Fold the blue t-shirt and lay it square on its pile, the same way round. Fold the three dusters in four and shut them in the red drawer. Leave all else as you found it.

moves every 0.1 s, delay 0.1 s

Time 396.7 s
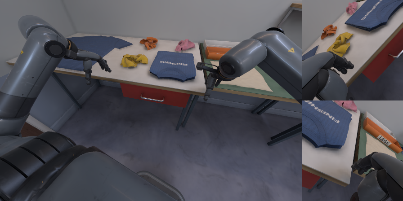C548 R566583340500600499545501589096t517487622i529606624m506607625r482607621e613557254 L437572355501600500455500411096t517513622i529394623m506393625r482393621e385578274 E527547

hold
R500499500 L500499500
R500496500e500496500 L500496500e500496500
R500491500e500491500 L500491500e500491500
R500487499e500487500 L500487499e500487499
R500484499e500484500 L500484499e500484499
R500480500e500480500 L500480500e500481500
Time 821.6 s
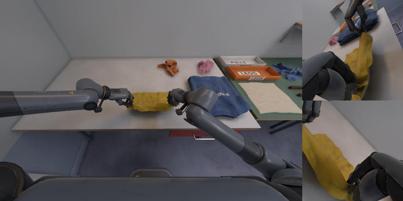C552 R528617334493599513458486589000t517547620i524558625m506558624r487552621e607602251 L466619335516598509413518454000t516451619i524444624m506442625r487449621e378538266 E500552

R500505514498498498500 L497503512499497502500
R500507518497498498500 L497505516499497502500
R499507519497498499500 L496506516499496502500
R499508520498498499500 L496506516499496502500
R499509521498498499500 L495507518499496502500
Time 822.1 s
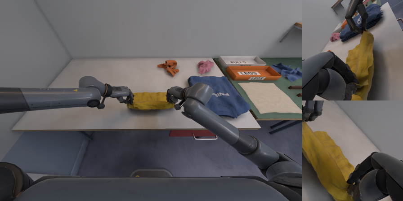C552 R527620341495599509455490589000t517547620i524558625m506558624r487552621e605601257 L466621340514599508415516450000t516451619i524444624m506442625r487449621e380538270 E500552

R499511524498497498500 L495510521499496502500
R499513527498497498500 L495513524499496502500
R499515527497497498500 L495514524499496502500
R499515525497497498500 L495514522499496503500
R499513520498497499500 L495513517499496502500
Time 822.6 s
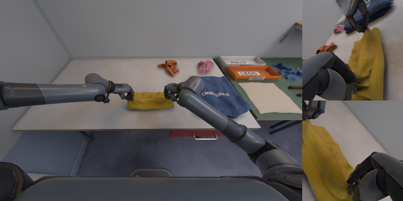C552 R525626353497600504450495587000t517547620i524558625m506558624r487552621e600600267 L464626351511599507418513445000t516451619i524444624m506442625r487449621e383542277 E500552

R500511516499498499500 L495511513499496501500
R501509513499498499500 L496509511499497501500
R501509510499498499500 L496508510500497502500
R501508508499499499500 L497508507500497502500
R501507506499499498500 L497507505500497501500
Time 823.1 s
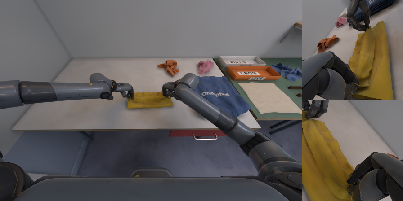C552 R524632361499600501446498584000t517547620i524558625m506558624r487552621e597600273 L463631358508600506420510441000t516451619i524444624m506442625r487449621e386546282 E500552

hold
L497502501
L497501500500499501500
hold
hold
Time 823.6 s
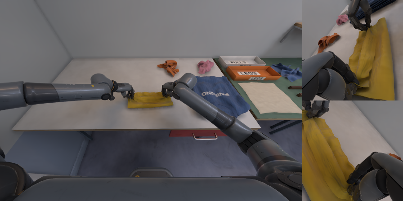C552 R524633362500600500446500584000t517547620i524558625m506558624r487552621e596600275 L463633359508600506421510439000t516451619i524444624m506442625r487449621e387547283 E500552

R503502501t505526485m500490495 L498502501t505477487
R503504502t503517491i499485493m500494497r500503500 L498503501t504486493i499514494m500508496r500496500
R503504502t501497500i500498498m500502499r499509500 L497503500t501506501i500501499m500499498r499489500
R503503502t500482503i501507500m500507501r499513500 L497503500t500520504i501492500m500493499r499491499
Rt500479504i501507500m500508501r499509500 Lt501522504i501490500m500494499r499489500
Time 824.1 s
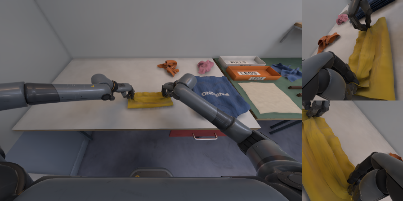C552 R524634363500600500446500584000t517546620i525559625m506559624r487556621e595600275 L463633359507600506421509439000t516452620i524443624m506440625r487445621e387547283 E500552

R501501500t500483503i501507501m500506501r499506500 Lt501517503i501491501m500495500
R500501500t500494501i500503500 L500501500t500506501i500496501
R500500500 L500500499
R499494500t500501500 L500494499499498501500i500501500
R499487499 L499488499499496502500
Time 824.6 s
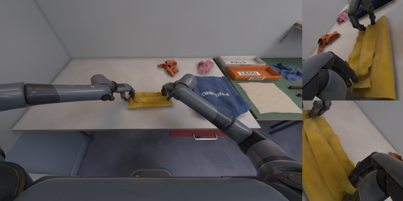C552 R525635363500600500446500584023t517527624i525566625m506566625r486566621e596599275 L462634359507600505422509438023t517473624i525433625m506433624r486434621e386547282 E500552

R500484498 L499486499499495502500
R500485498t500504500i500498500m500497500r500497500 L499487498498494501500t500496500i500504500m500502500r500503500
R500491497500501500500t500507498m500498499r500495500 L501492497498492501500t500495499i500503499m500501500r500504500
R500497496500503500500t502520494i499490497m500494498r500495500 L502497496499489502500t501485496i499508498m500504499
R499500494500505500500t500501500i500497500m500498500r500499500 L505500495499487501500t500498500i500501500m500503500
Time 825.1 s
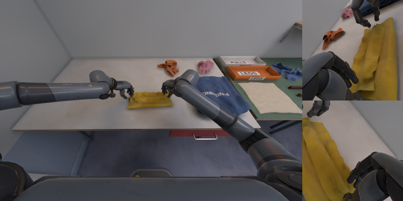C552 R525628362500600500447500585015t517533623i525564624m506564624r486563621e596598275 L462628358503600503430504429016t517469623i525437624m506435624r486437621e385547280 E500552

R498500491500505500500t500505498i500497499m500498499 L507499494499486501500t501494498i500504499m500502499
R498501489500505500500t499491503i500503502m500500501 L510500492499486501500t500505502i500498501m500501501
R498501488500505500500t500501500i500499500m500499500 L512500492499486501500
R498501486500504500500t501510497i500494498m500497499 L514501491499487501500
R498501486500504500500t500496501i500501500m500501500 L514501491499488501500
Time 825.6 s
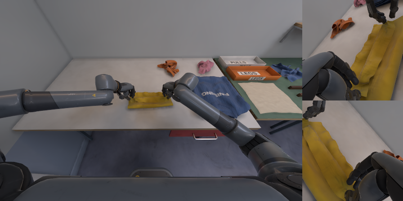C552 R524628357500600500454500589010t517535623i525561624m506562624r486563621e597601272 L466628355501600501448502415012t517466623i525439625m506438625r486438621e385552280 E500552

R499501491 L510500493499492500500
Rm500502501
hold
L499500500
R500501500 L499502500e500498500
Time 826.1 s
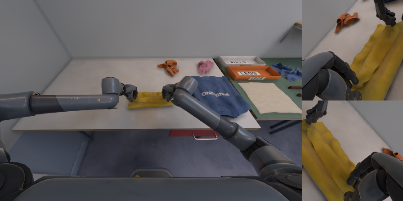C552 R524629353500600500457500590014t517532624i525562624m506562624r486563621e597602270 L470628352500600500458500409013t517468624i525438625m506438625r486438621e386555282 E500552

R500509499 L500509499e501502501
R500517498 L500516498e502506502
R500517499 L500518499e503511502
R500511500 L501512501e502509501
R500507504 L500507504e503504503
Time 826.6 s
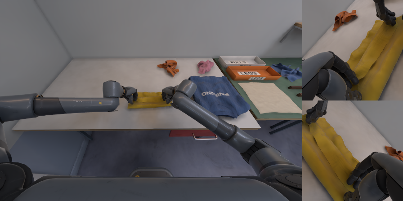C552 R524634353500600500457500590014t517531624i525562624m506562624r486563621e597603268 L470634351500600500458500409013t517468624i525438625m506438625r486438621e387557282 E500552

R501503508 L499503508
R501500513 L499501513
R501500516 L499501516
R501500517 L499500517
R501500516 L498499516
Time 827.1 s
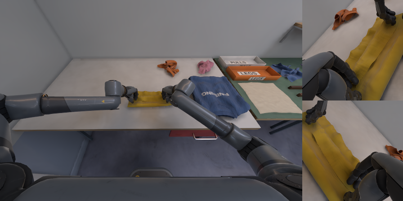C552 R524636358500600500457500590014t517531624i525562624m506562624r486563621e595603271 L470636357500600500458500409013t517468624i525438625m506438625r486438621e389559285 E500552

R501500515 L499500514
R501500514 L499500514
R501499515 L498500515
R501500515 L498499515
R501500509 L499500509
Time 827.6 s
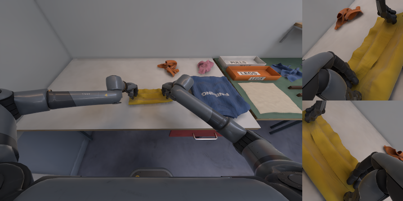C552 R524636367500600500457500590014t517531624i525562624m506562624r486563621e591601277 L469636366500600500458500409013t517468624i525438625m506438625r486438621e392559289 E500552

L500500503
R500499500
hold
hold
R501501499503502502500t500499500i500501500m500501500r500501500 L499500500504498498500t500502500i500499500m500499500r500499500
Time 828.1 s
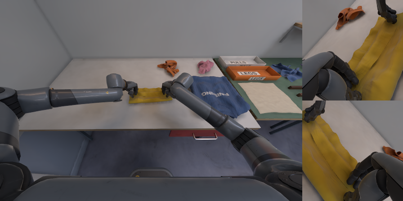C552 R524636369500600500457500590014t517531624i525562624m506562624r486563621e591601278 L468636367500600500458500409013t517468624i525438625m506438625r486438621e393559289 E500552

R502501499506503503500 L499500500507497497500
R502501498508503503500 L499501499509497496500
R501501499508504503500t500497500i500503500m500503500r500503500 L499501499509496496500t500502500i500498500m500498500r500498500
R501502500505504502500t500496500i500504500m500504500r500504500 L499501501505496498500t500504500i500496500m500496500r500496500
R500501502501504501500t500496500 L500501503501496500500
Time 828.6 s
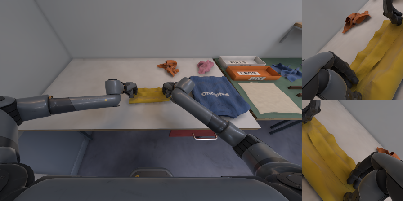C552 R525637369496599511462488592017t517530624i525564624m506564624r486564621e592604272 L468636368505599512463513408017t517470624i525437625m506436625r486437621e390565285 E500552

R500501503498505500500t500496500 L501500503499495501500
R500501503498505499500t500495500i500502500m500503500r500502500 L500500503498495501500i500498500r500499500
R500501503498505499500t500492500i500505500m500505500r500505500 L500500503498496500500t500505500i501494500m500495500r499494500
R500501503499505500500t500492500 L500500503498495500500
R500501503499504500500t500493500 L500500503498495500500
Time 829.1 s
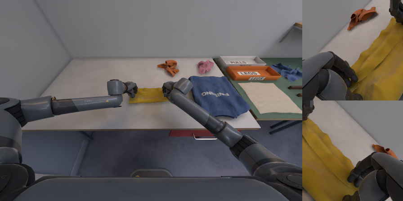C552 R525637370497599510470490595028t517524623i526569624m506569624r485569621e590605273 L468637369504599511470512405026t517474624i525431625m506432625r485432621e391566286 E500552

R500501503499504499500t500493500i500503500m500503500r500503500 L500500503499495501500i500499500r500500499
R500501503499505499500t500490500i501506500m500506500r500505500 L500500503499496501500t500506500i500495500m500494500r500495500
R500501503499505500500t500491500 L500500503499496500500
R500501503499505500500t500493500i500503500 L500500503499495500500e504498505
R500501503499504500500t500493500i500503500m500504500r500503500 L500500503499495500500t500501500i500499500m500499500r500499500
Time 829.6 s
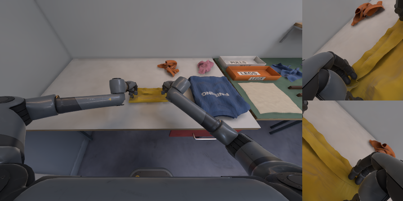C552 R525637372498600508479492597045t517515623i526576624m506576624r485576621e587606274 L468636371502600509479509403041t517482624i526424625m506424625r485424621e393567288 E500552

R500501503499503500500t500491500i501506500m500507500r500505500 L500500504499497500500t500506500i500495500m500494500r500495500
R501501503499503500500m500508501 L499501503499498500500
R501501503i501506501m500507501r500503500 L500501503499498501500m500494500
R499501503500502500500m500501500 L499500503499497501500
R500501502t500500501i500499500r500499500 L500500502i500499500r500499500
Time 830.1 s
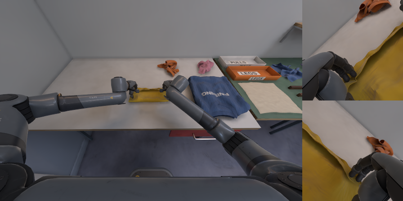C552 R525636373499600507484493599060t517507623i527583625m506584625r484581621e585606276 L468637372501600507485507401053t517488624i527419625m506417625r484419621e395566290 E500552

Rt500512500i499493499m500497499r500495500
Rt501523499i499488499m500494500 Lm500501500
Rt502531495i499485498m500492499 Lm500502500
R500501501t502520496m500492499r500495500 L500500500
Rt501507499m500493500r501492500
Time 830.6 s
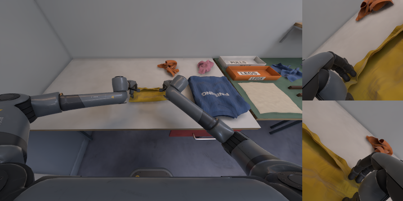C552 R525637374499600506486493599032t517526622i526572624m506578624r485577621e584606276 L468637373500600507487507401054t517489624i527418625m506417625r484418621e395566290 E500552

Rt499497502i500498501m500495501r501491500
Rt499494502r501493500
Rm500497500r500495500
Rt499497501i500499500m500497500r500495500
Rt500497501m500498500
